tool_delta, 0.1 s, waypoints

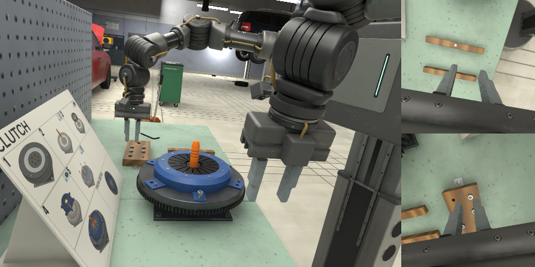R -197 308 881, 0 100 -1, -99 0 -14, 20. L 126 193 374, -3 98 17, 99 1 15, 40. Base. Camera 406, 3 29 96, 99 -12 0

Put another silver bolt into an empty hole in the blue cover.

R493505552500500500500 L499500500 B500500500
